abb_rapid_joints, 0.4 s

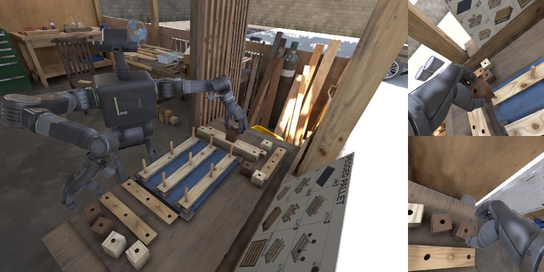R joints 117 29 -117 86 -96 102 -48, 545 -253 132, -1 0 -100, 13 -99 0, 60, tips 15 9 125, 21 84 126, 4 84 126, -13 85 122, -27 87 109. L joints 101 70 -73 108 67 -92 56, 491 387 220, 0 0 -100, -92 -39 0, 45, tips 16 -18 124, 20 -78 125, 4 -77 125, -13 -76 121, -28 -73 109. Torso joints 248. Base. Camera 1091 -125 726, -70 41 -58, 47 88 5
T_ROB_R: MoveAbsJ [117.1,29.0,-116.9,85.6,-95.8,102.2,-48.0], vmax, fine, tool0;
T_ROB_R: g_MoveTo 60.2;
T_ROB_R: Set_thumb [14.7,9.2,124.7];
T_ROB_R: Set_index [20.7,84.4,125.5];
T_ROB_R: Set_middle [4.5,84.3,125.6];
T_ROB_R: Set_ring [-12.9,84.9,121.6];
T_ROB_R: Set_little [-27.4,86.9,109.2];
T_ROB_L: MoveAbsJ [101.0,70.3,-73.1,108.4,67.2,-91.7,56.3], vmax, fine, tool0;
T_ROB_L: g_MoveTo 44.6;
T_ROB_L: Set_thumb [15.6,-17.5,124.4];
T_ROB_L: Set_index [20.4,-77.5,125.4];
T_ROB_L: Set_middle [3.6,-76.6,125.1];
T_ROB_L: Set_ring [-13.3,-75.5,121.1];
T_ROB_L: Set_little [-28.0,-73.5,108.8];
Set_torso [248.0];
Set_base [0.0,0.0,0.0];

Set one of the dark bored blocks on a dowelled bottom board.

T_ROB_R: MoveAbsJ [116.6,28.9,-117.0,85.6,-96.0,101.9,-47.6], vmax, fine, tool0;
T_ROB_R: g_MoveTo 60.0;
T_ROB_R: Set_index [20.7,84.3,125.5];
T_ROB_R: Set_middle [4.5,84.1,125.6];
T_ROB_R: Set_ring [-13.0,84.7,121.6];
T_ROB_R: Set_little [-27.6,87.3,109.1];
T_ROB_L: MoveAbsJ [100.2,70.5,-73.6,108.9,66.3,-91.2,56.0], vmax, fine, tool0;
T_ROB_L: g_MoveTo 30.0;
T_ROB_L: Set_thumb [16.8,-41.4,119.4];
T_ROB_L: Set_index [20.3,-64.4,123.4];
T_ROB_L: Set_middle [3.9,-70.0,123.4];
T_ROB_L: Set_ring [-13.2,-72.8,120.5];
T_ROB_L: Set_little [-28.0,-73.3,108.8];
Set_base [0.1,-0.1,0.0];
